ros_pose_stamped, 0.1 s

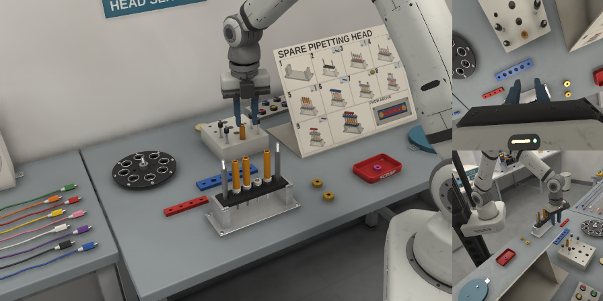R 512 -297 158, 0 0 -100, -91 -41 0, 29. Base. Camera 234 622 665, 29 -80 -52, -95 -31 -6
pose: {position: {x: 0.5117, y: -0.2971, z: 0.1576}, orientation: {x: -0.840, y: 0.542, z: 0.000, w: 0.000}}
gripper: {position: 0.0286}
base: {forward: 0.0000, left: 0.0000, turn_left: 0.000}

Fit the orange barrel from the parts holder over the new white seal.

pose: {position: {x: 0.5269, y: -0.3345, z: 0.1494}, orientation: {x: -0.681, y: 0.732, z: -0.001, w: 0.000}}
